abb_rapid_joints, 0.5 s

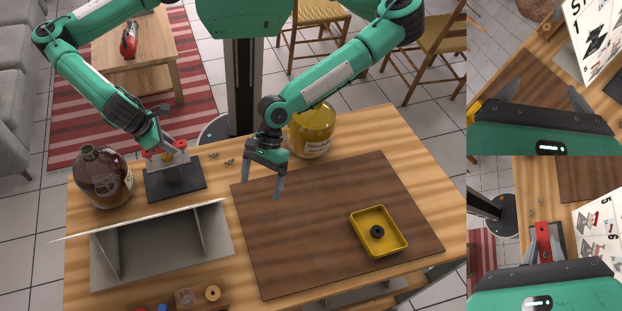R joints 75 57 -81 101 -73 75 -65, 557 -240 181, -12 46 -88, 96 27 0, 26. L joints 101 19 -115 89 -110 50 35, 723 13 199, 51 -18 -84, -66 -71 -25, 100. Torso joints 698. Base. Camera 1185 -39 975, -59 -2 -81, 2 100 -4
T_ROB_R: MoveAbsJ [75.1,57.1,-80.8,101.3,-73.2,75.2,-65.5], vmax, fine, tool0;
T_ROB_R: g_MoveTo 25.5;
T_ROB_L: MoveAbsJ [101.0,18.5,-114.7,88.5,-109.7,49.7,35.4], vmax, fine, tool0;
T_ROB_L: g_MoveTo 100.2;
Set_torso [698.1];
Set_base [0.0,0.0,0.0];

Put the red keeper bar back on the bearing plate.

T_ROB_R: MoveAbsJ [74.2,57.1,-81.0,101.3,-73.8,74.4,-66.0], vmax, fine, tool0;
T_ROB_R: g_MoveTo 0.0;
